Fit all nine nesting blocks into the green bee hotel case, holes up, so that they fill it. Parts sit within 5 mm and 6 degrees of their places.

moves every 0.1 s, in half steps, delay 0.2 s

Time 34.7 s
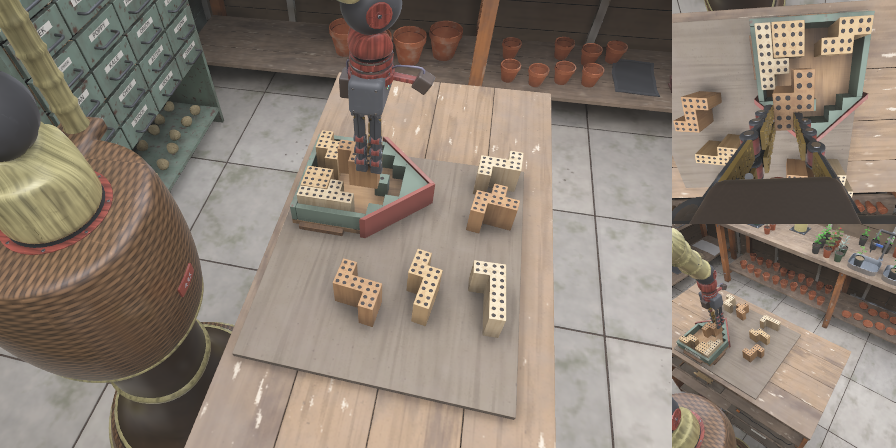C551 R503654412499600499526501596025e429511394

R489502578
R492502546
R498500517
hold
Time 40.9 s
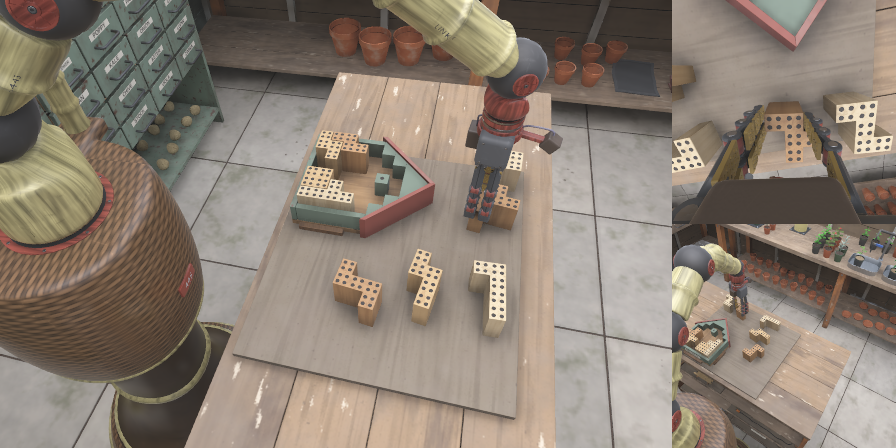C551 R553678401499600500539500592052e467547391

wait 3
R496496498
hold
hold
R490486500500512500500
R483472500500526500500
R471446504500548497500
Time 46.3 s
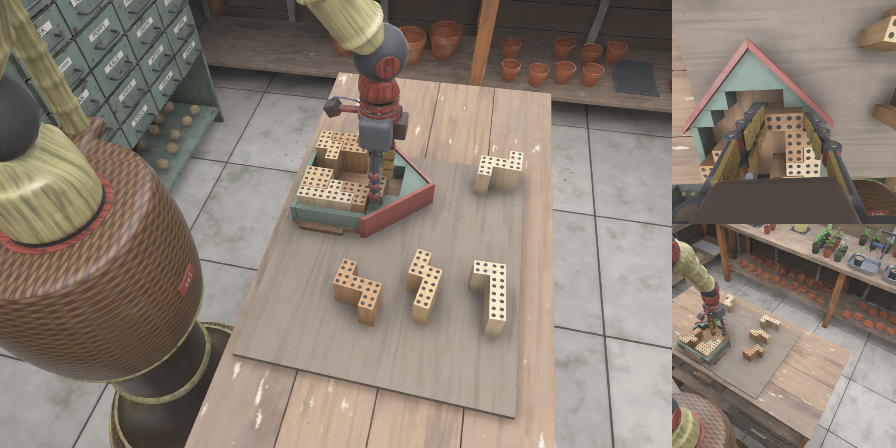C551 R506674411499600500475500403052e441523396

hold
hold
hold
hold
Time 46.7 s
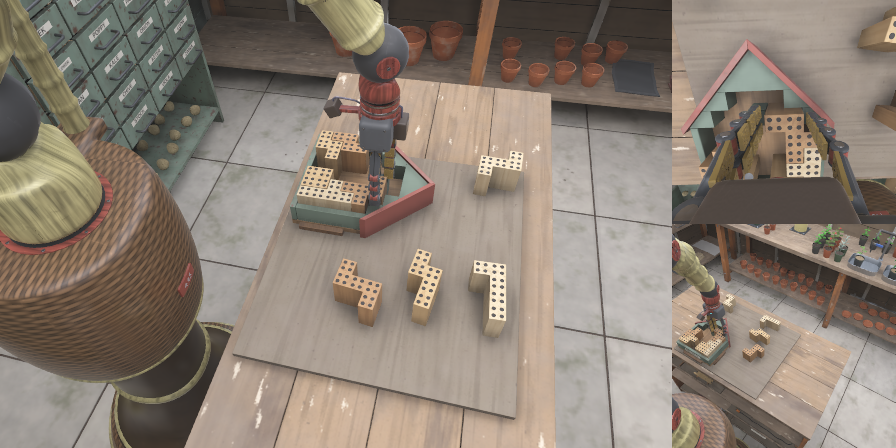C551 R507675411499600500475500403062e442522396

R496482498
R497468500
R500456497502502499500
R503454490500506500479
R517468470500518500500
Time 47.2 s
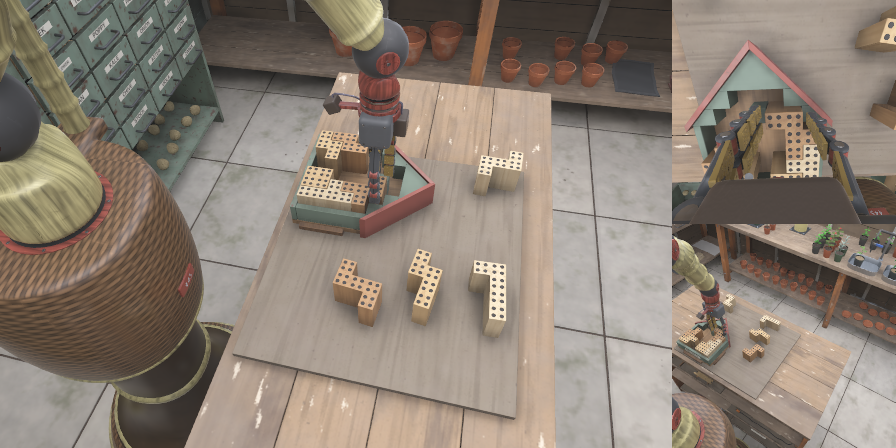C551 R507672411499600500475500403062e440521396

R534486449500534500500
R554502425501554502500
R568504407500568500500
R572506396500574500500
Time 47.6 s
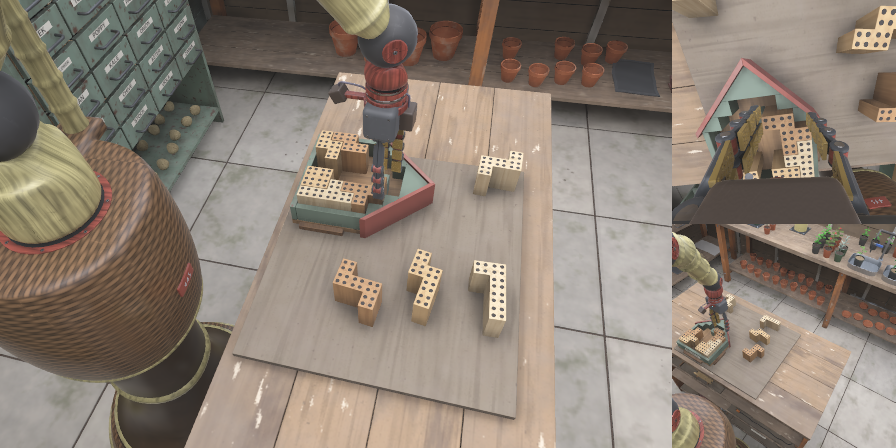C551 R510666405499600500462500407062e440519392

R574504395499574498500
R574504395497576500500
R574504395497576500500
R574504395499576498500
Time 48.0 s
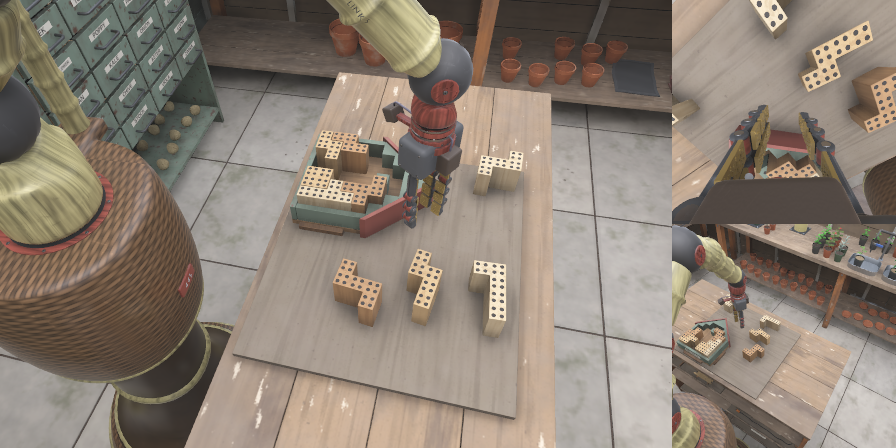C551 R526668385499600501421500438042e449525382

R572504396498574497500
R566504405498568497500
R557504420499558498500
R538502447499540498500
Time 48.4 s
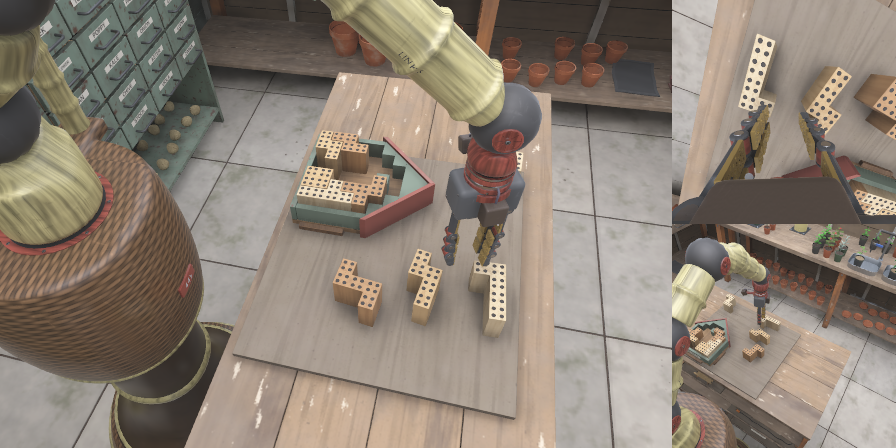C551 R541669363499600501401499489041e458535371

R520498470499522498500
R506496488499510498500
hold
hold
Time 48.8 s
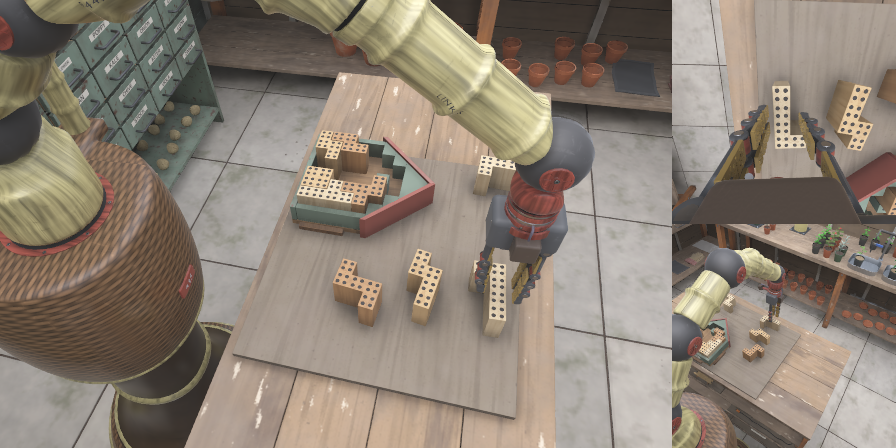C551 R551671350499600501402499520041e463542365

hold
hold
hold
hold
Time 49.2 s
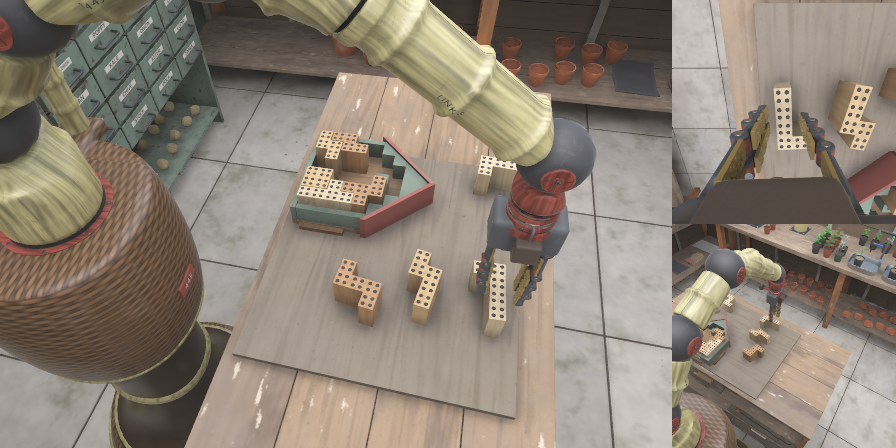C551 R551671350499600501402499522041e464542365

R498496501
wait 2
R498496497
R498502497
R498514497
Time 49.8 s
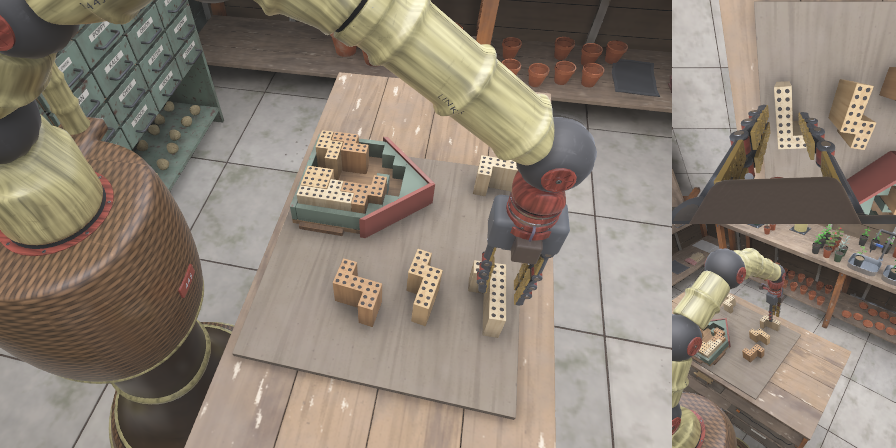C551 R551671351499600501402499521041e464542365

R496524498
R496528498
R496524498499500498460
R496514498
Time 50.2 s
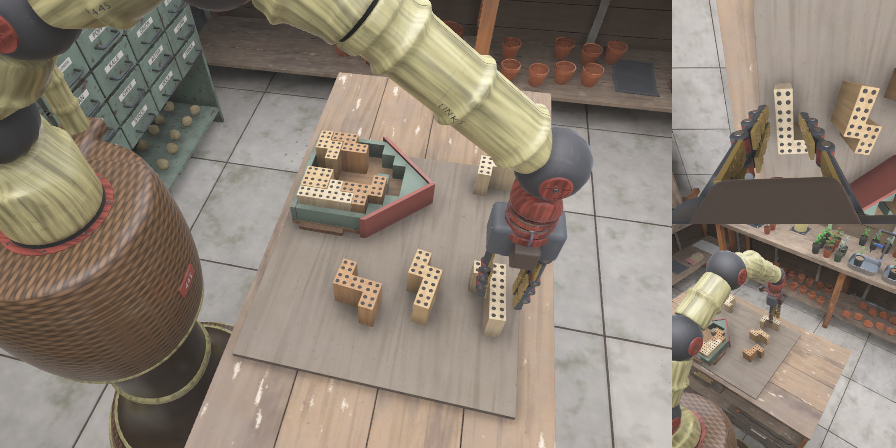C551 R551674350499600501402499521041e465544364

R497502500
R497496500500500500500
hold
hold
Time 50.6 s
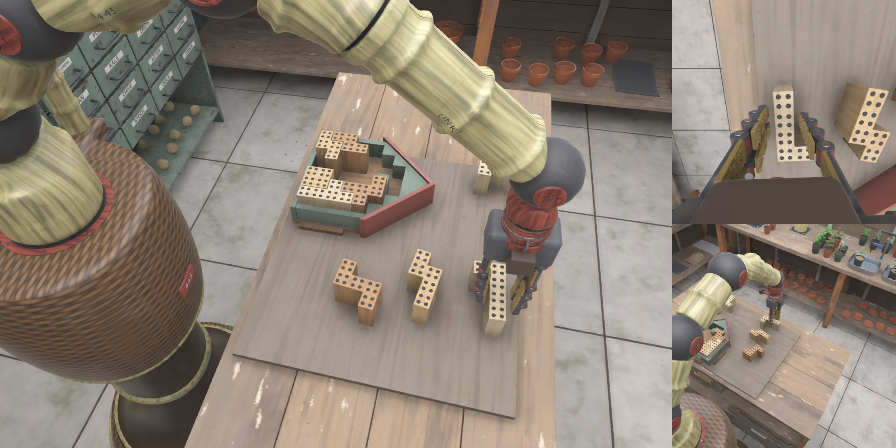C551 R551678350500600500402500521039e465546364

hold
hold
hold
hold
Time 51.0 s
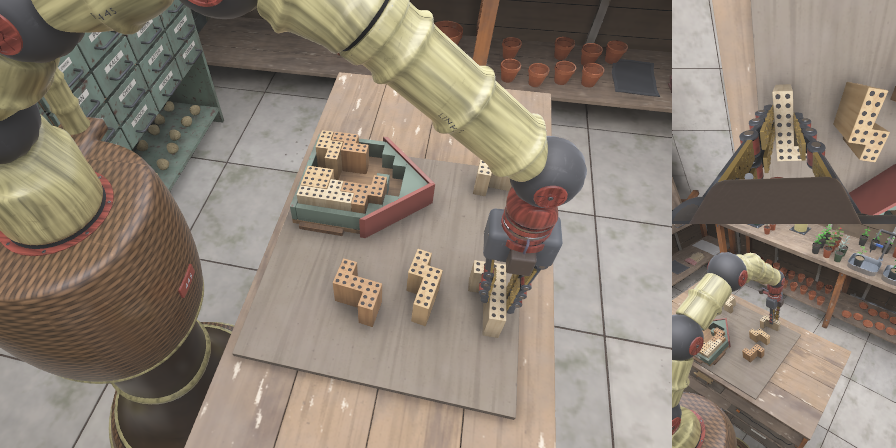C551 R551678350499600500402499521026e466546365

hold
R496496498
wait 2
R488482511
R477462532
R458426564
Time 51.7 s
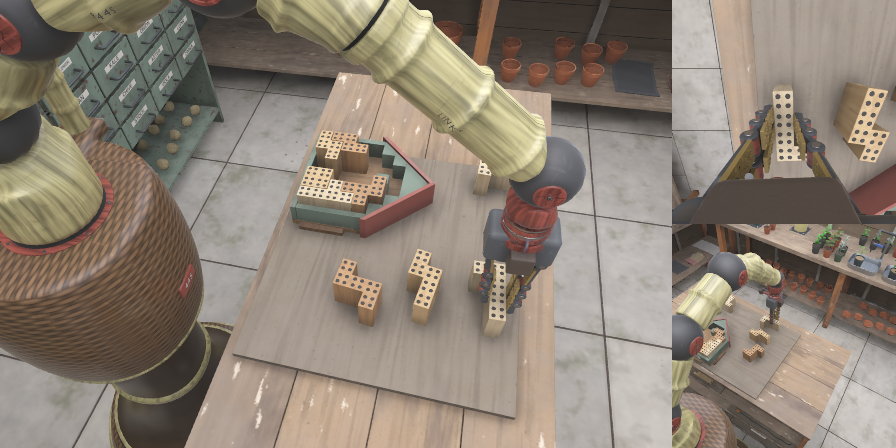C551 R551678350499600500402500521025e465546364

R441402592
R432398609501502502500
R428414617501504502500
R429446618
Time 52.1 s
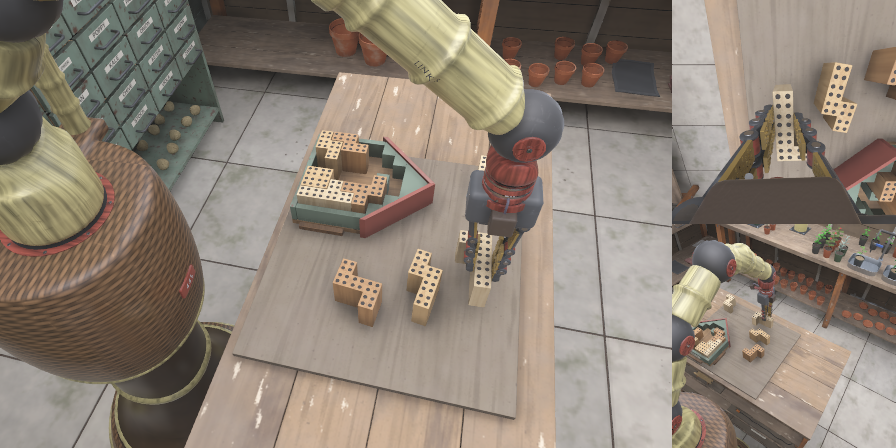C551 R543665362500600499402501521025e457532371

R429474618502502503500
R428494617502502503500
R428498617
R426500618501502502500
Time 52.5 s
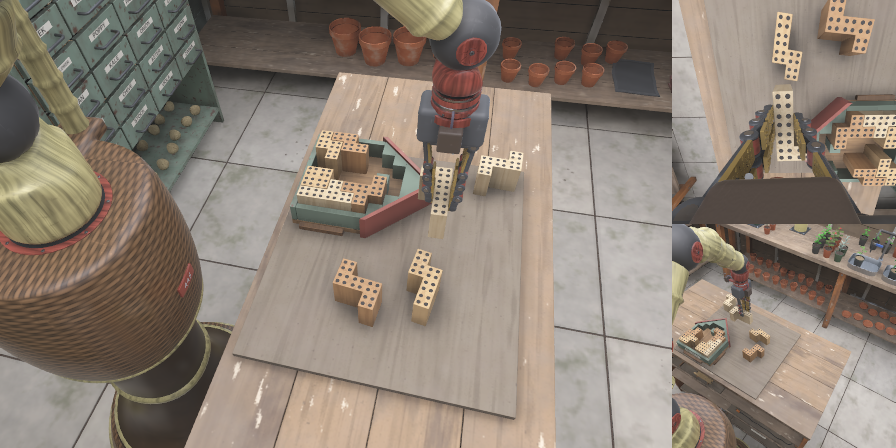C551 R529653387500600499403500524025e444519383

R426500618
R431502612503502500500
R437502600503502500500
R454502572
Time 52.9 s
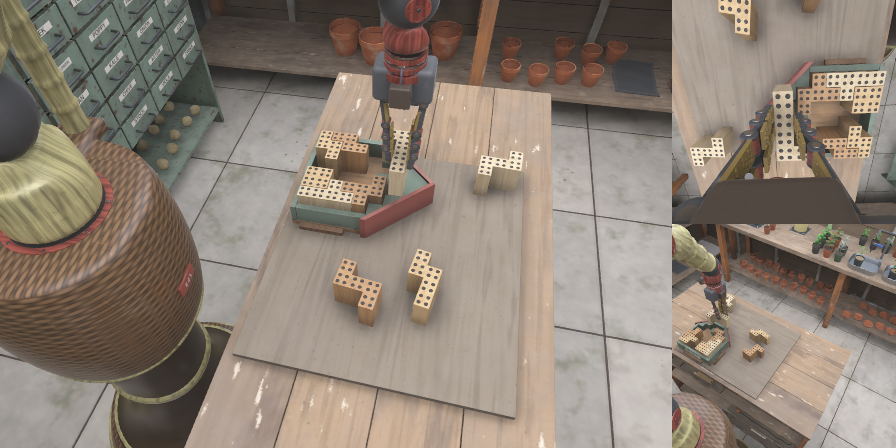C551 R514653412500600499403500525025e435515395

R471502542
R488502517
R495502504
R499502498
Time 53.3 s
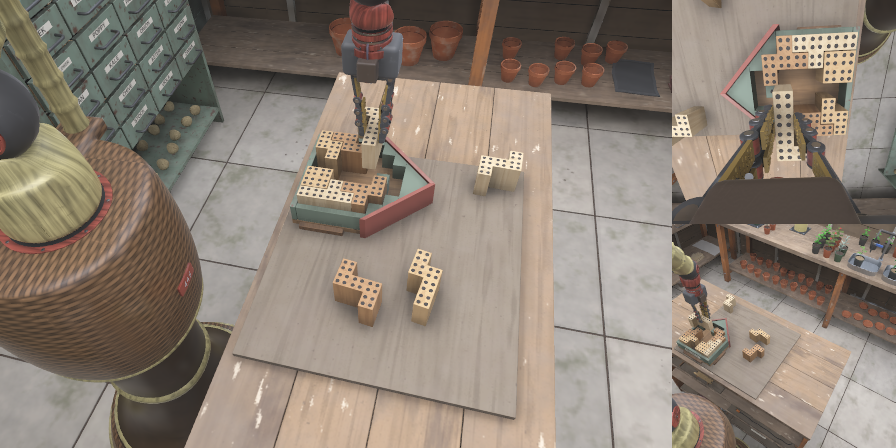C551 R504654428500600499403500526025e431513401

R499502498
hold
hold
hold
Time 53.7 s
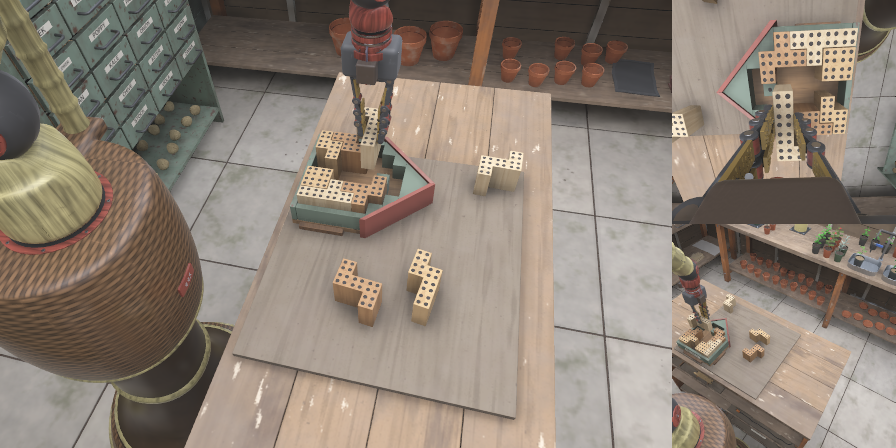C551 R504656429500600500403500526025e431514402

R496496498
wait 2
R497502500500502500500
R497508500
R497512500
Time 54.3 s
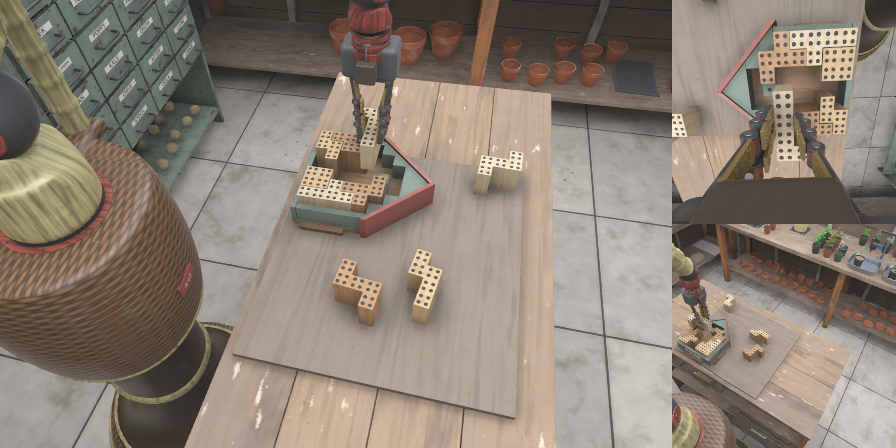C551 R504656429500600500403500526025e431514402

R499512498
R499512498
R498516497
R496528498
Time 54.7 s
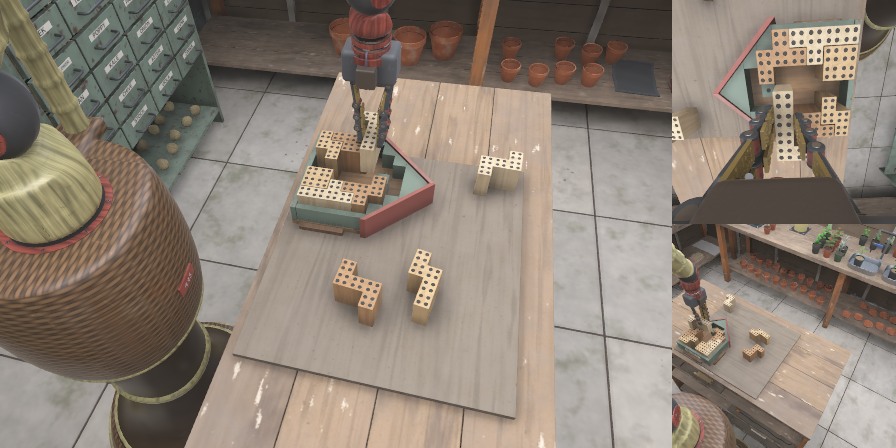C551 R504659429499600500404500527025e433516403

R497540500
R498546501
R499542498
R498532497502498499500
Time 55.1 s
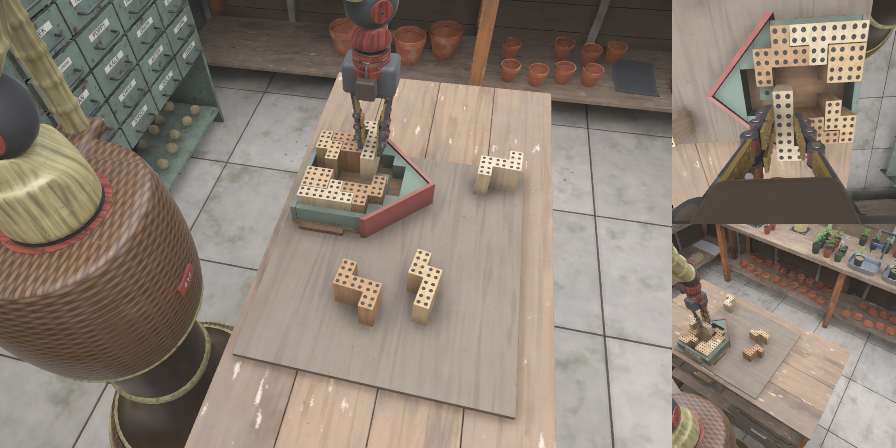C551 R504665429499600500404499527025e436519404

R496522498502500499510
R497510500
R497502500500500500500
hold
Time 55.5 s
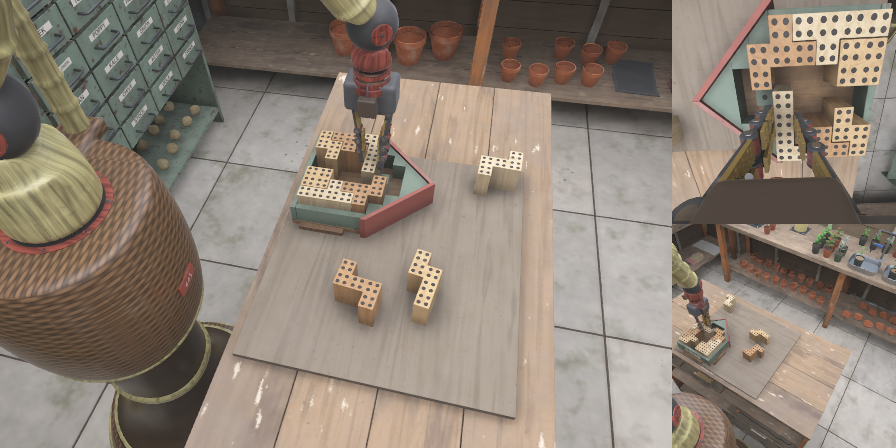C551 R504674429499600500403499526025e440523405

hold
hold
hold
hold
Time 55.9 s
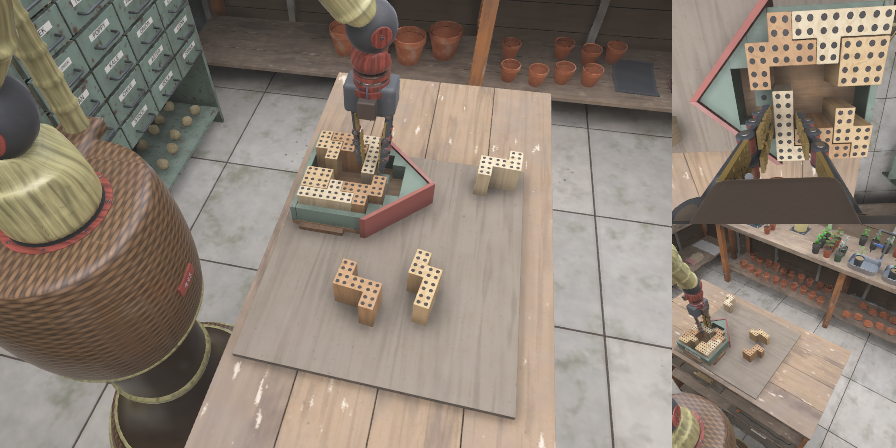C551 R504674429499600500403499526035e440524406

hold
R498484497
R497470492
R496456478
R492454456500502500540
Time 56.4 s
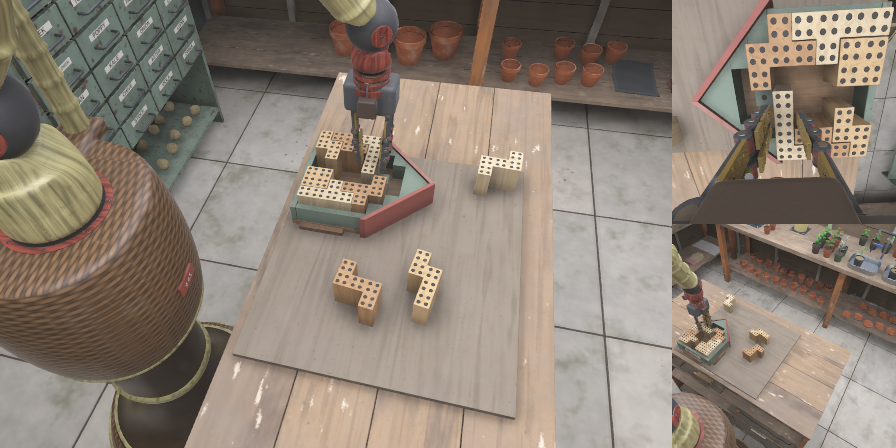C551 R504673429499600500403499526036e440523405

R488468424500504500540
R483488398500504500540
R481502382500504500540
R482506376500506500540
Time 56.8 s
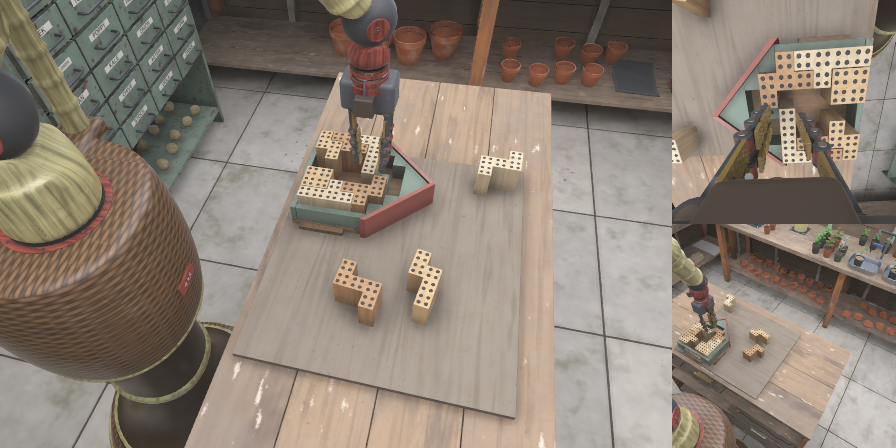C551 R503666418500600500404500528036e435517399

R481508374498506501540
R481508374497504500540
R481506374497504500532
R479508376497506500500
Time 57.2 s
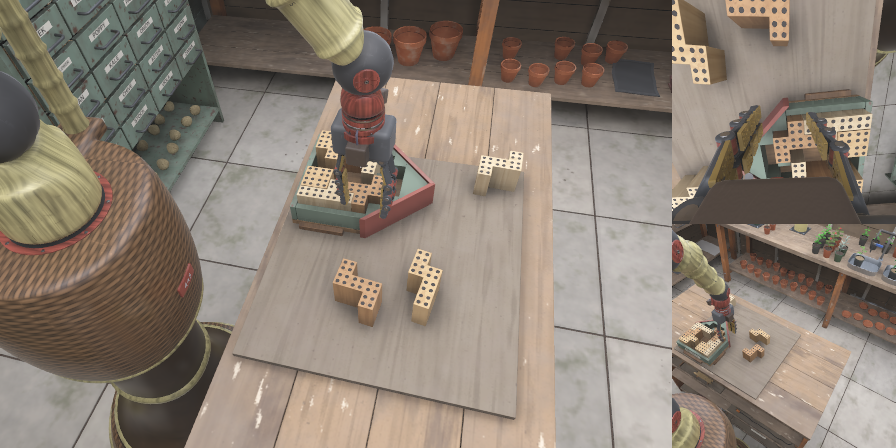C551 R499668392499600501405499531067e434515387

R481510382498506501500
R484508395498504501500
R490506423
R491506452497502500500
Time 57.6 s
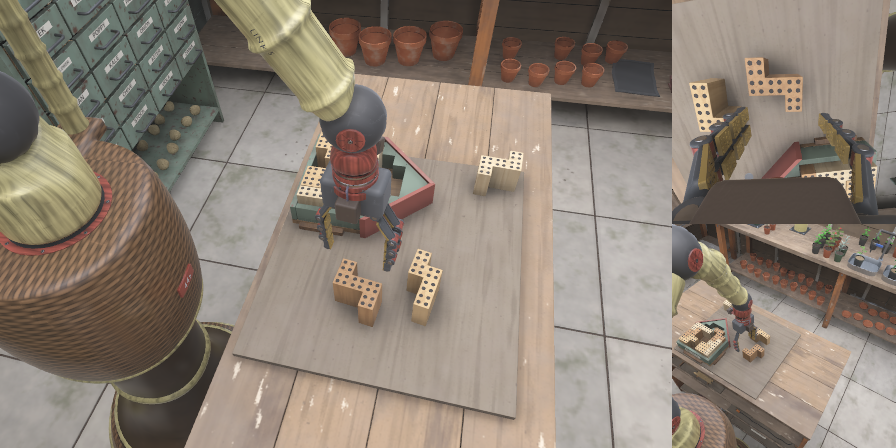C551 R495670367499600501406499535095e433515374

R493504478
R497502492
hold
hold
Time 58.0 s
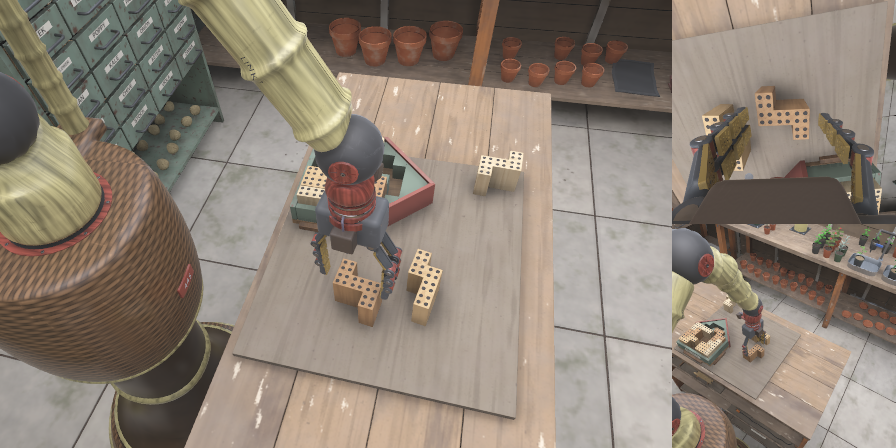C551 R494671358499600501407499536095e433516369

hold
R497506500
R497516500
R497526500
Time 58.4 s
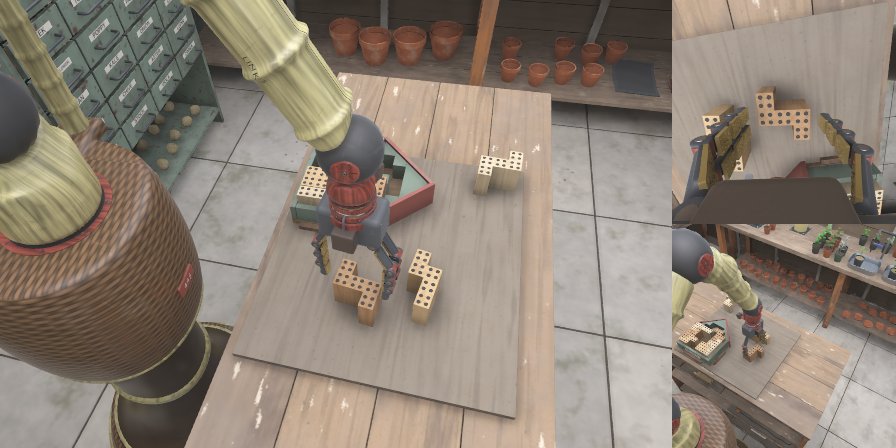C551 R494672358499600500407499536095e434516369

R500526500500500500460
R497518500500500500460
R497506500500500500460
hold
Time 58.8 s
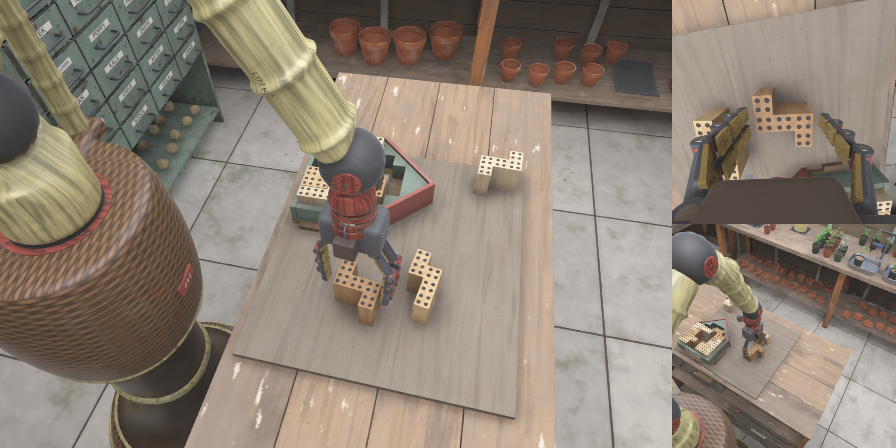C551 R494677358499600500407499536095e437519368

hold
R499498498499500498460
R499498498500500500460
R499498498500500500490
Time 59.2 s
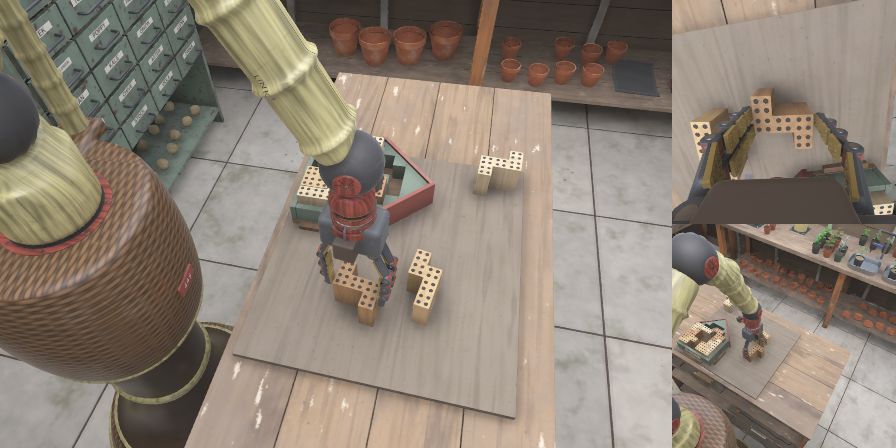C551 R494678358499600500407499536080e438520368

R499498498500500500490
R498498497502500499490
hold
hold
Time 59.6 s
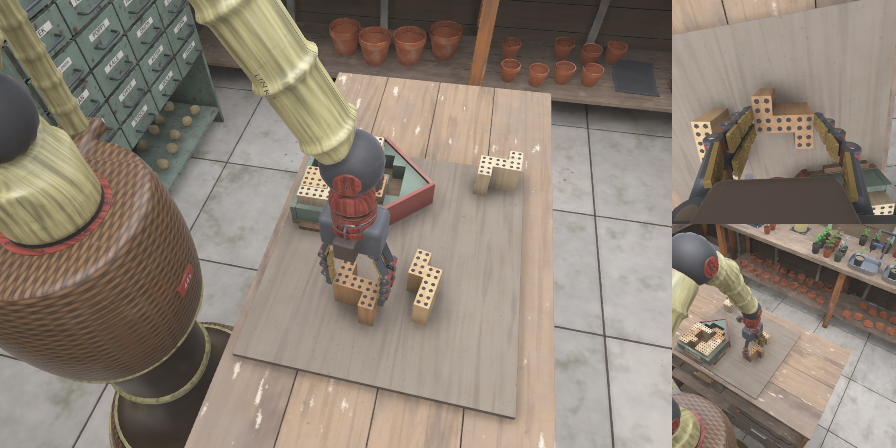C551 R494678358499600500407499536080e438520368

R495486514
R491468534500498500500
R486436568499496498500
R479412596500494500500
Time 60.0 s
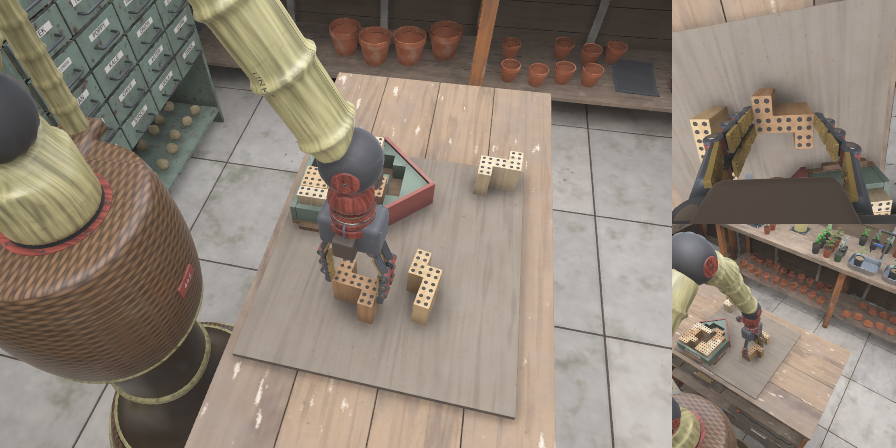C551 R494676360499600500407499536080e437520369

R476404615500494500500
R475412624501494502500
R476440625502494503500
R478466627504494502500
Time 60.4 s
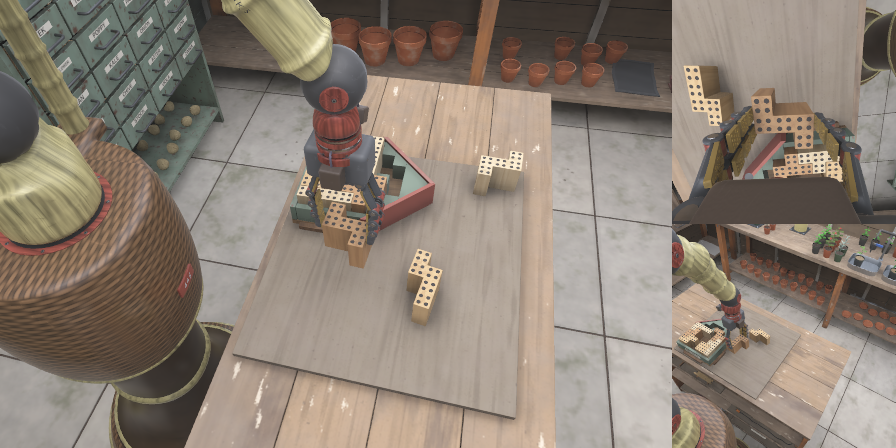C551 R490660381500600499405501532080e425509379

R478488627504494502500
R476498625503494500500
R475502614503494500500
R478502597503494500500
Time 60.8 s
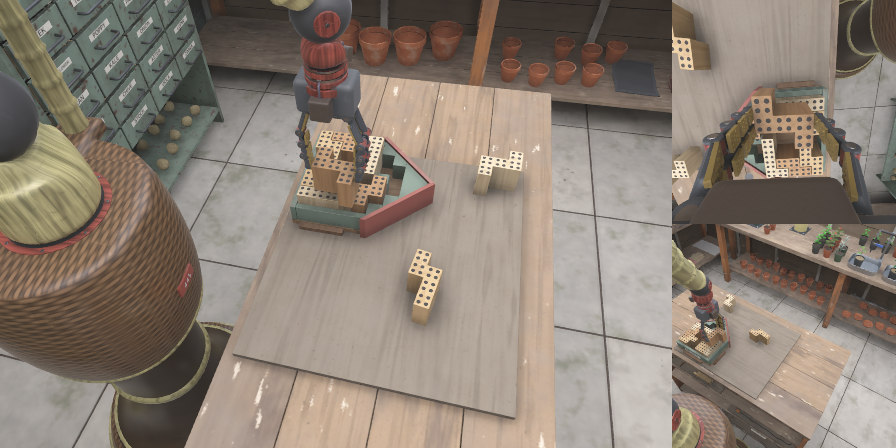C551 R486654408500600499404500528080e418505390

R485500564
R491502534503498500500
R496504511
R497504502
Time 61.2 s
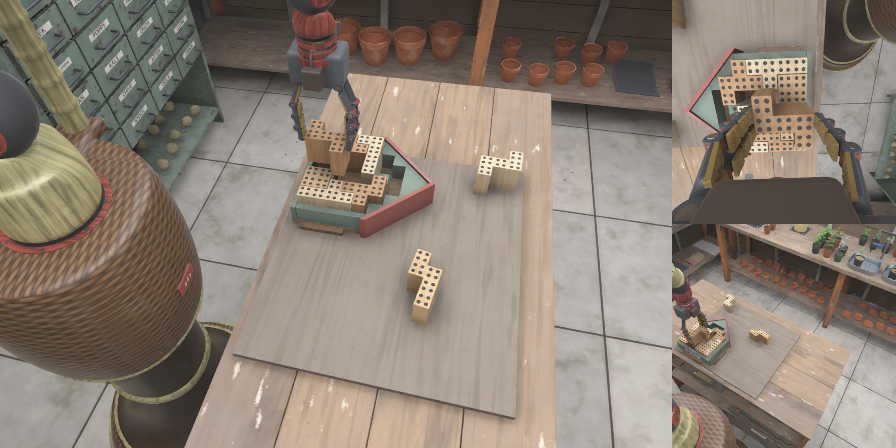C551 R483655426500600499403500525080e417507398

R499502498
R497500500
R497500500
hold
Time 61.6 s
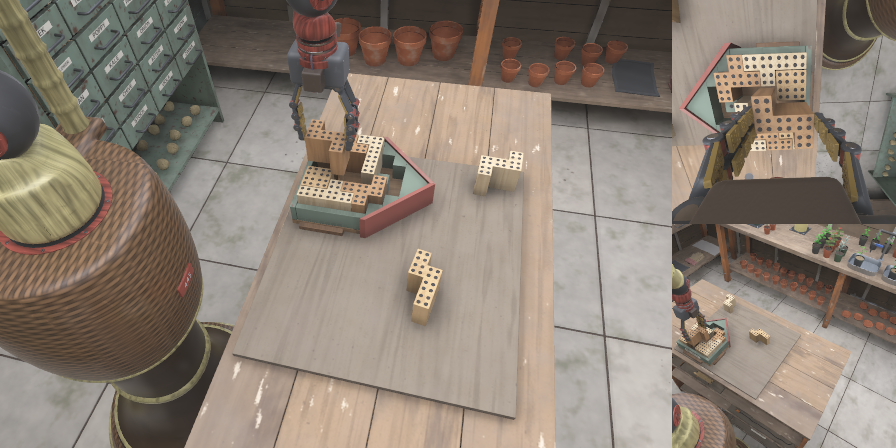C551 R483656427499600500403499525080e418507399

hold
hold
R498500497
R498506497
R499512498
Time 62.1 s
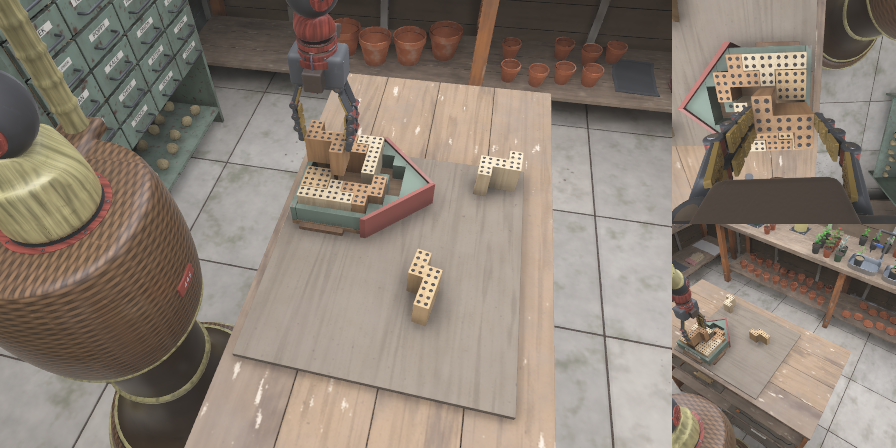C551 R483656427499600500403499525080e419508399

R499512498
R497512500
R496516498
R496528498
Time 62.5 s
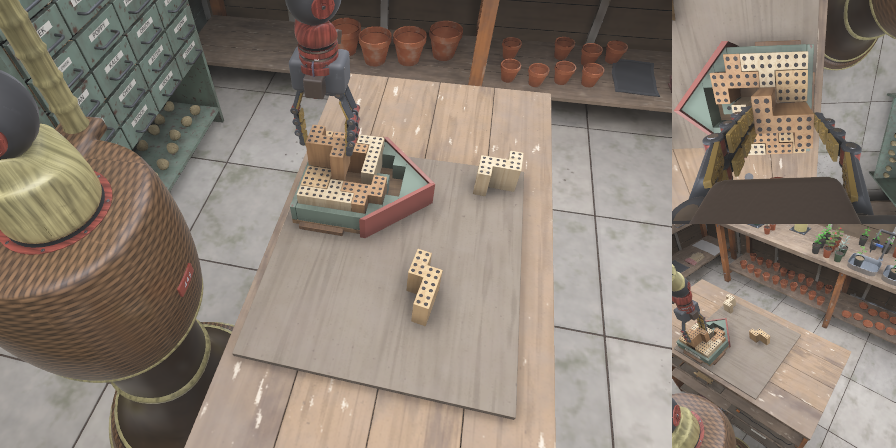C551 R483660427499600500403499525080e420509400

R499542498
R499546498
R497542500502502499500
R496530498
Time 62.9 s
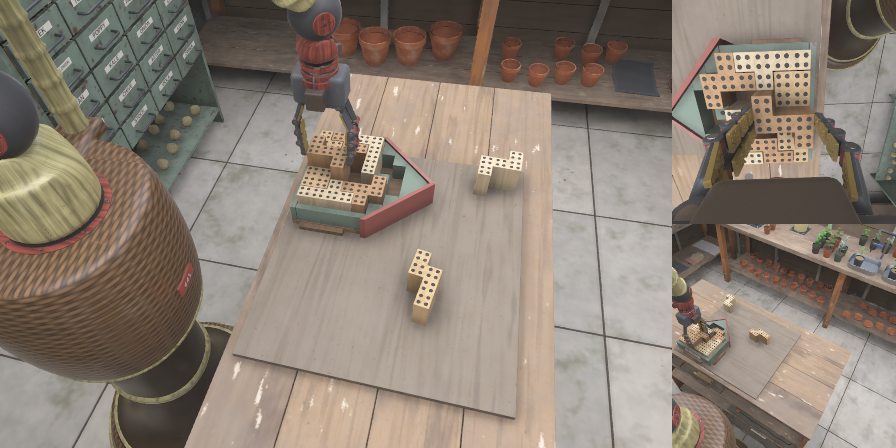C551 R483667427499600500403499525080e424512402

R495522496500500500510
R496510498
R497502500
R499498498
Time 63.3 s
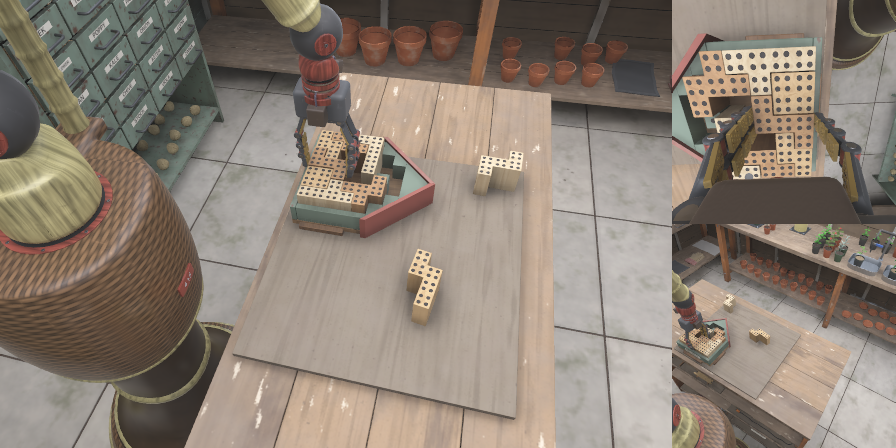C551 R482674426499600500403499525080e429516404

hold
hold
hold
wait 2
R497480500
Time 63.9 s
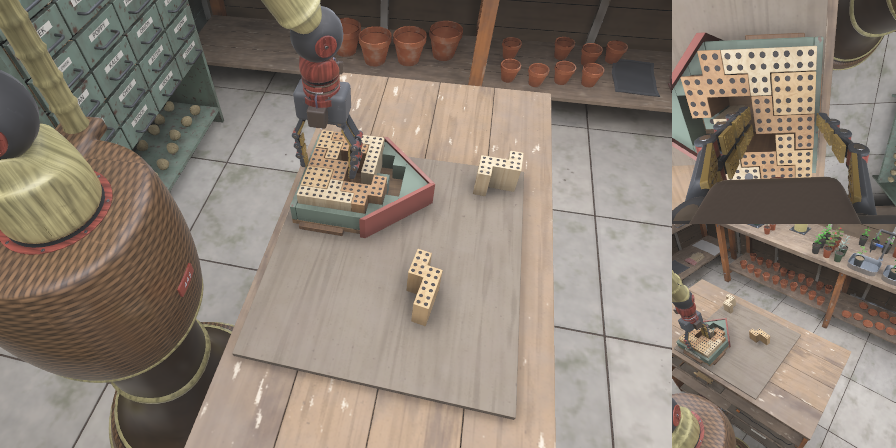C551 R483675427499600500403499525090e429517404

R499464498
R501452494
R502452483500502500460
R518468461500504500460
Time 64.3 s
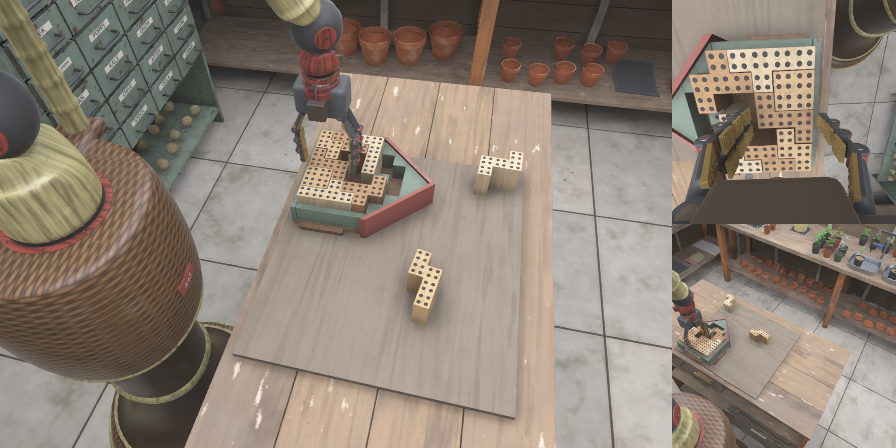C551 R483670427499600500403499525090e427515403

R536488435500504500460
R553502408500506500500
R564504389499508498500
R567506380499508498460
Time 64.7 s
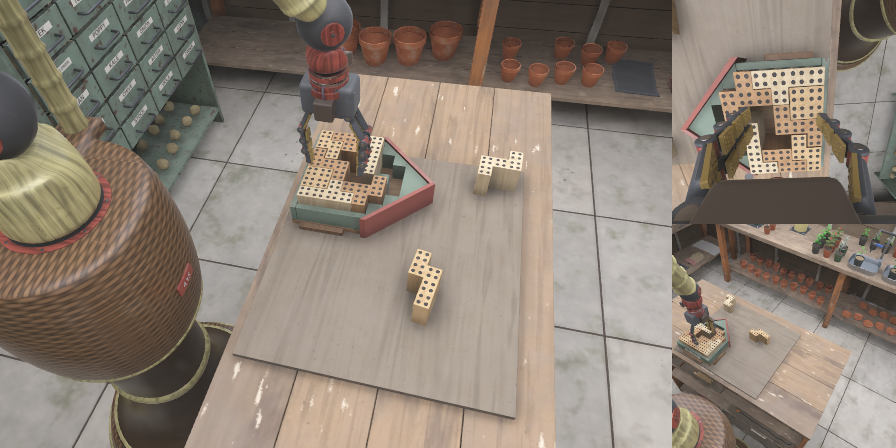C551 R488665417499600501404499528088e426512398

R566506378499508498462
R567504380497508500500
R566504381497508500500
R567504380496508498500
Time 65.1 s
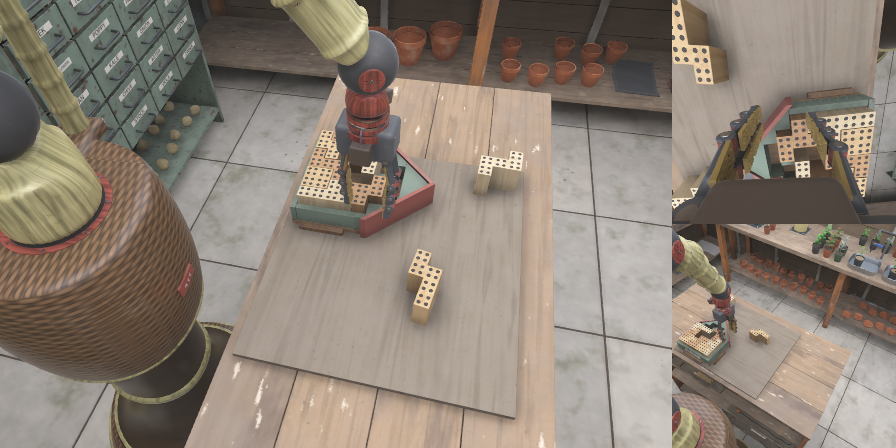C551 R503667392499600501406498533057e435516387

R566506381498508497500
R561504392499506498500
R550504407499506498500
R535502436
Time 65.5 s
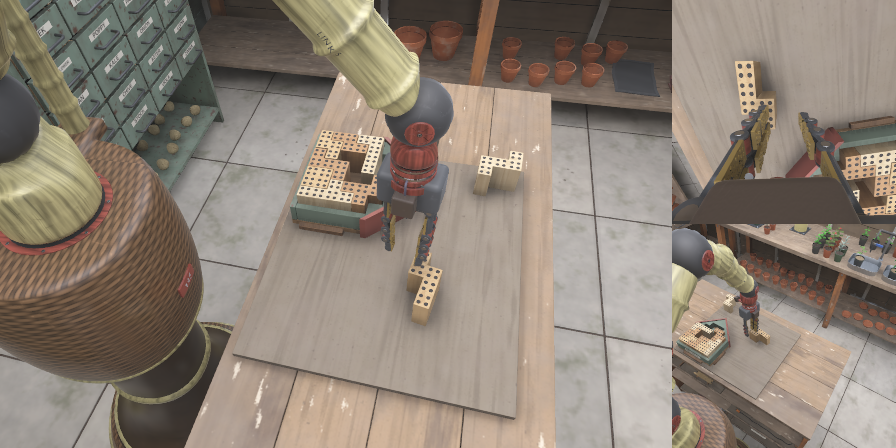C551 R517669367499600501408499539041e444522375

R518498467
R504496489
Re519504498
hold
